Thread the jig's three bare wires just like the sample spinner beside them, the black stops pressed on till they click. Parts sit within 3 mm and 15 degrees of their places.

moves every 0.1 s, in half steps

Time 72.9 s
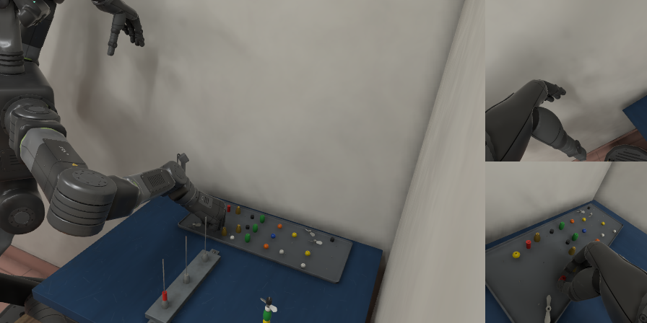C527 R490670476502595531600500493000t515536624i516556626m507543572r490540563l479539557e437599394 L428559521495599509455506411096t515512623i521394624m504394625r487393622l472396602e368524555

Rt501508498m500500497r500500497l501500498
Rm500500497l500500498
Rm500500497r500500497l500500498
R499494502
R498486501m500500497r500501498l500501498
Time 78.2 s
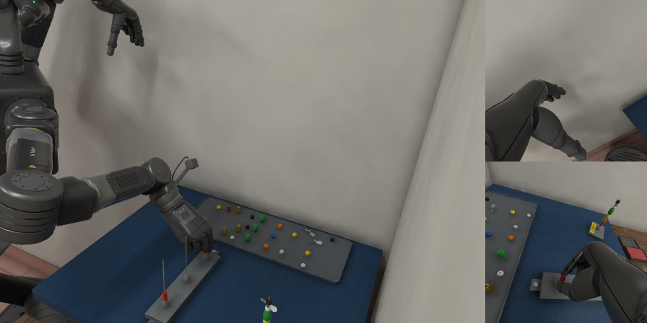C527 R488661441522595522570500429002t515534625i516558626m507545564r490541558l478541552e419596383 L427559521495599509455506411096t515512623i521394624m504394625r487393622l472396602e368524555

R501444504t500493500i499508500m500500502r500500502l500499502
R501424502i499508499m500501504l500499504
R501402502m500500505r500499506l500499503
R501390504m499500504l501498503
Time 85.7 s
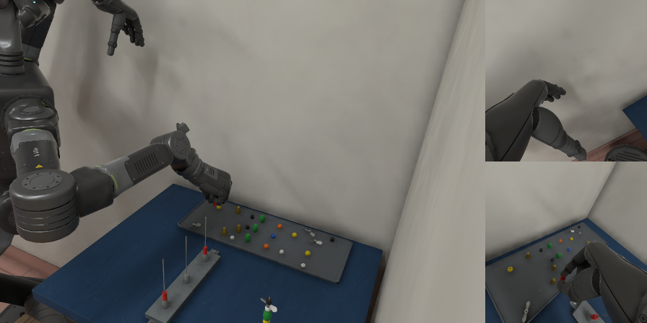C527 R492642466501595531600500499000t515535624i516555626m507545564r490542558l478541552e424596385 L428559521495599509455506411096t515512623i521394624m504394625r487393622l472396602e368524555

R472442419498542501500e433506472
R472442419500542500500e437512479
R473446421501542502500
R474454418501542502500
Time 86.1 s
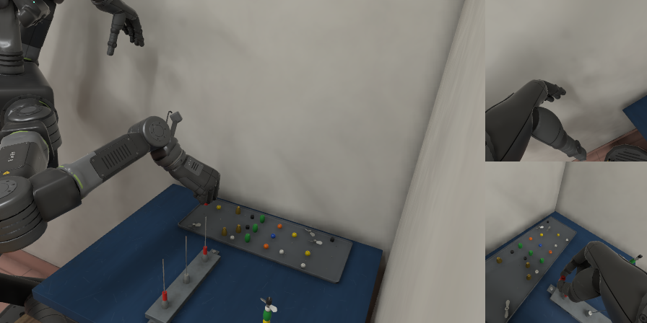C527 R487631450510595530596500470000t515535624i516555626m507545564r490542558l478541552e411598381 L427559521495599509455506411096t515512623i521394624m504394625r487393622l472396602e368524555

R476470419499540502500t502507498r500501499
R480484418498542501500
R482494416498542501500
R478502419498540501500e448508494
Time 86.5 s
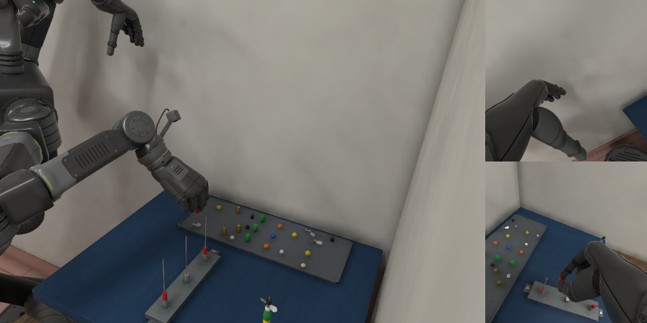C527 R483627433517595526583500445000t516535624i516555626m507545564r490542557l478541552e400598378 L427559521495599509455506411096t515512623i521394624m504394625r487393622l472396602e368524555

R473508429501538502500
R473516450500530500500
R482524474498518501500
R491522492
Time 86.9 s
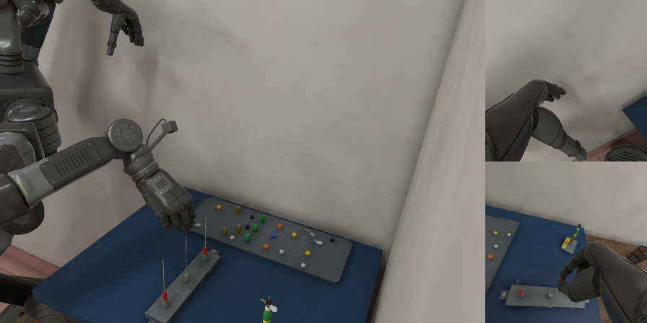C527 R478630422522595522571500430000t516535624i516555626m507545564r490542557l478541552e392599378 L427559521495599509455506411096t515512623i521394624m504394625r487393622l472396602e368524555

R499512502
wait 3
R501498502
hold
R503500503
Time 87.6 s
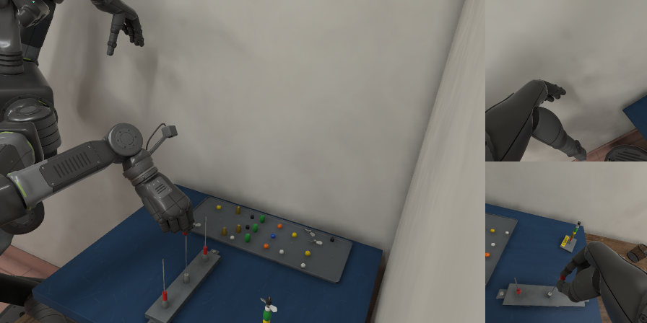C527 R478632421522595521570500429000t516535624i516555626m507545564r490542557l478541552e391599378 L427559521495599509455506411096t515512623i521394624m504394625r487393622l472396602e368524555

hold
R503498503
hold
hold
hold
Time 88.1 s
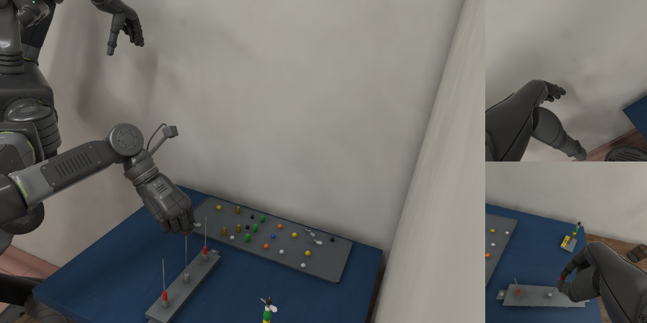C527 R478632421522595521570500429000t516535624i516555626m507545564r490542557l478541552e391599378 L427559521495599509455506411096t515512623i521394624m504394625r487393622l472396602e368524555

R501502504504500501500
R501504504507500502500
R501508502507500502500
R501510502
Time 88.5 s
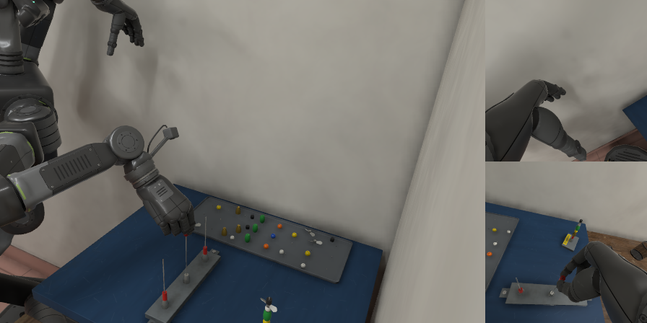C527 R478634422521595525570503429000t516535624i516555626m507545564r490542557l478541552e391599378 L427559521495599509455506411096t515512623i521394624m504394625r487393622l472396602e368524555

R501514502
R501518504e496506499
R501530504e496506501
R501542504e494504500
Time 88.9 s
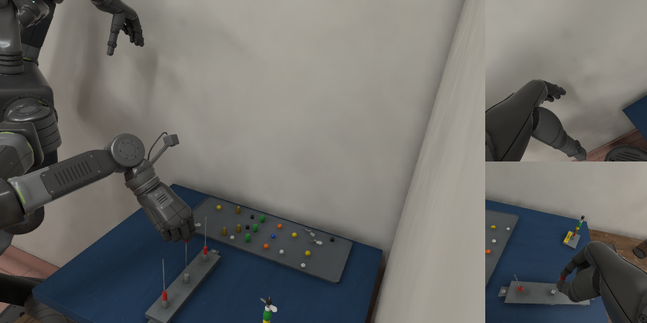C527 R478639422521594525570503429000t516535624i516555626m507545564r490542557l478541552e390600378 L427559521495599509455506411096t515512623i521394624m504394625r487393622l472396602e368524555

R499552504e494502500
R499552504e496498499
R499542502e498498501
R501526502
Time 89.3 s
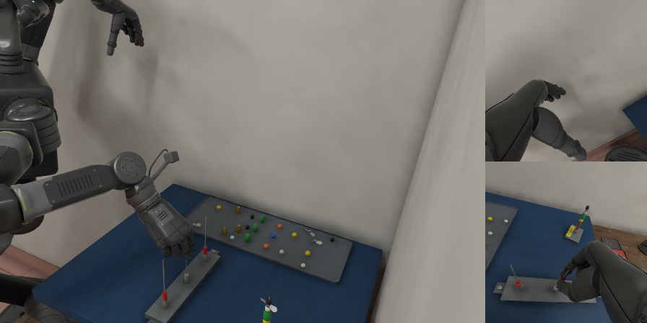C527 R478647422521594525570503429000t516536624i516556626m507545564r490542557l478541552e389600378 L427559521495599509455506411096t515512623i521394624m504394625r487393622l472396602e368524555

R501512504
hold
hold
hold
R499500502500516500500
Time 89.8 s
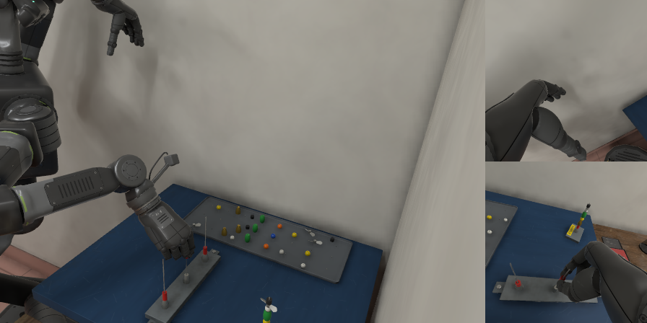C527 R478649422521594525570503429000t516536624i516555626m507545564r490542557l478541552e389600378 L427559521495599509455506411096t515512623i521394624m504394625r487393622l472396602e368524555

R499510502500530500500
R499540502500526500500e530504502
R501566502e521502502
R501562502e511504501
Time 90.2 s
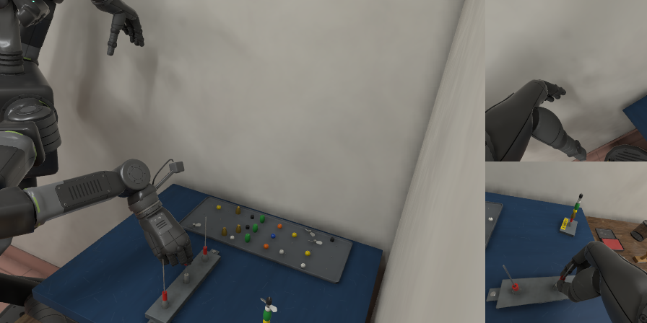C527 R478654422524594522560504420000t516536624i516555626m507545564r490542557l478541552e394600378 L427559521495599509455506411096t515512623i521394624m504394625r487393622l472396602e368524555

R499540502
R501514502
R501502502
hold
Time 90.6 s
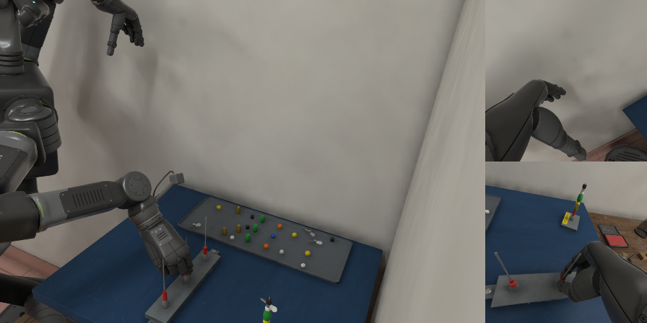C527 R478661422524594522559504420000t516536624i516555626m507545564r490542557l478541552e395600378 L427559521495599509455506411096t515512623i521394624m504394625r487393622l472396602e368524555

hold
Rt501505498i501494498
R501496502t500502500i500498500
R501494502t500499500i500501500
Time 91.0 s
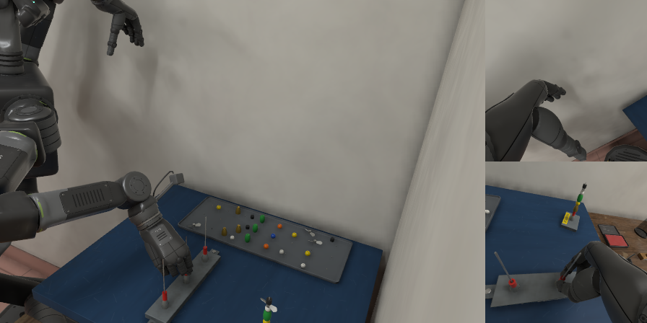C527 R478661422524594522559504420000t516535624i516556626m507545564r490542557l478541552e395600378 L427559521495599509455506411096t515512623i521394624m504394625r487393622l472396602e368524555

R501490504t500499500i500501500
R501482504t500498500i500502500
R501470504t500498500i500502500
R501452502t500494500i499507499m500500502r500499501l500499501
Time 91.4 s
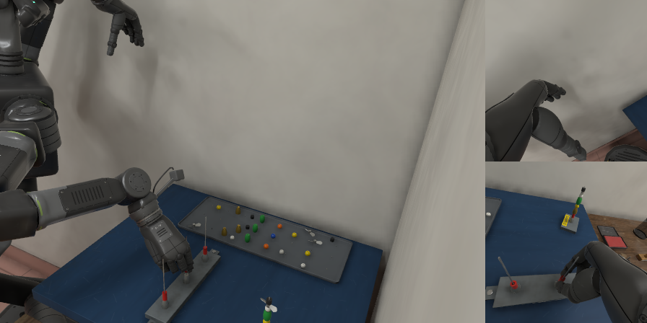C527 R478658422524594522559504420003t516533624i516558626m507545564r490542557l478541552e395600378 L427559521495599509455506411096t515512623i521394624m504394625r487393622l472396602e368524555

R501434502t500490500i499512499m500499505r500500502l500499504e487504498
R501412504t499492500m500500504r500498506e491506498
R502398506t499496500m500499506e499506498
R504396507498498501500i500502500m500499505r500500504l500500502e518504503
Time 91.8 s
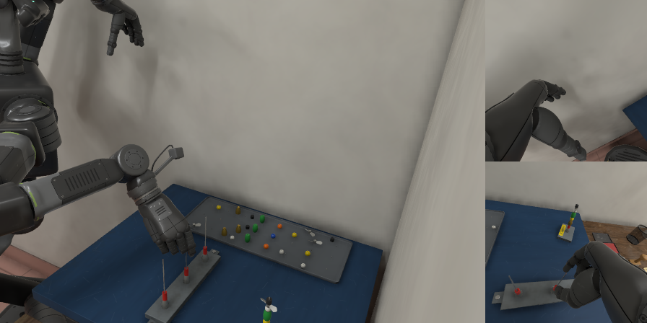C527 R478643422525594522559504420017t515524624i515569625m507544569r490540562l478540556e394600378 L427559521495599509455506411096t515512623i521394624m504394625r487393622l472396602e368524555

R511406516498496501500r500500502
R524438539498492501500r500500502l500500502
R539468563498486501500m499500502r500500502
R550490585498480499500r500500502l501500501
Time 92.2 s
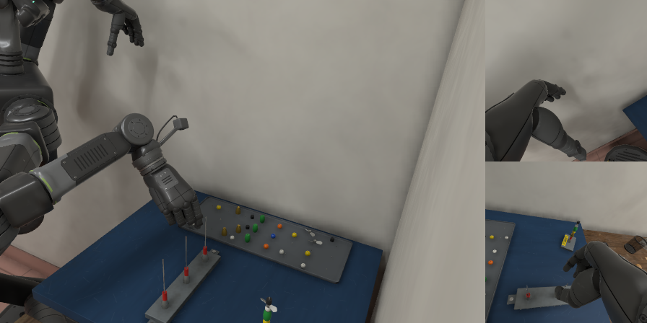C527 R482629428523595522564503423017t515524624i515570625m507543573r490540565l478540558e404599379 L427559521495599509455506411096t515512623i521394624m504394625r487393622l472396602e368524555

R552498597498478499500
R553514601498476499500l501499501
R552528597498478499500
R552544591499478498500
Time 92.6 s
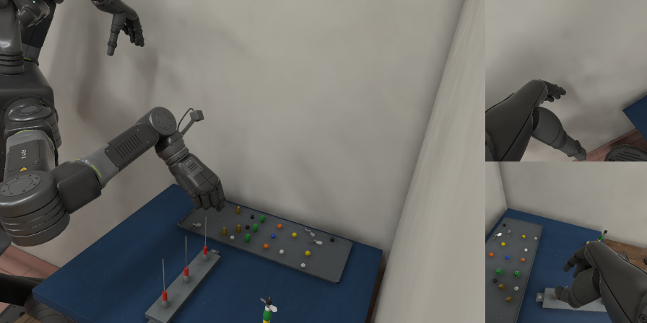C527 R492632446520595524575501433017t515524624i515570625m506543574r490540566l479540559e423596385 L427559521495599509455506411096t515512623i521394624m504394625r487393622l472396602e368524555

R549552588499478498500
R545564581500480500500
R540574572498482501500
R539582568498484499500
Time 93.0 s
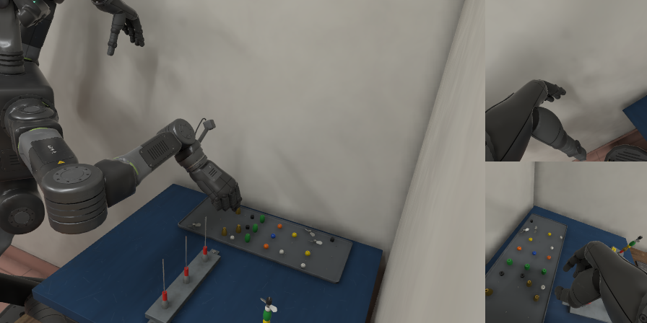C527 R501644462516595526583501444017t515524624i515570625m506543574r490540566l479539559e437597393 L428559521495599509455506411096t515512623i521394624m504394625r487393622l472396602e368524555

R536582565499486498500
R531574556499488498500e548510542
R526564545499490498500
R517546530499492498500
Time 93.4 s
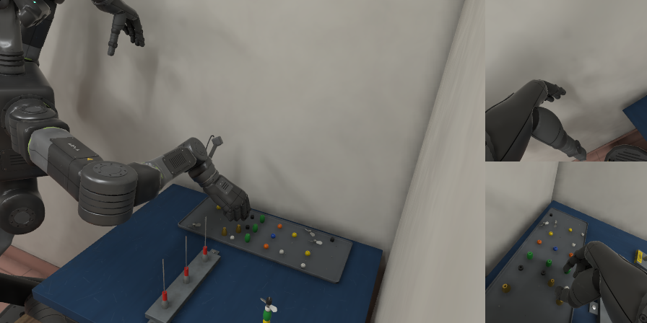C527 R508659473515595526587500452017t515524624i515570625m506543574r490540566l479539559e447599402 L428559521495599509455506411096t515512623i521394624m504394625r487393622l472396602e368524555

R508536519
R502518508
hold
hold
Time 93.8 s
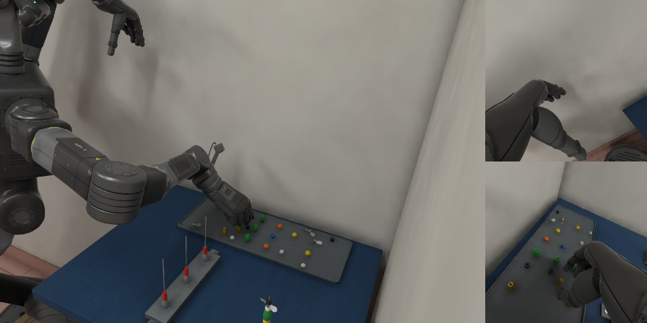C527 R509664475514595527588500453017t515524624i515570625m506543574r490540566l479539559e449600404 L428559521495599509455506411096t515512623i521394624m504394625r487393622l472396602e368524555

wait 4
R498496501
hold
hold
hold
R500502500500498500500t500502500i499498500
R502508499502498499500t500504500i500497500m500500499
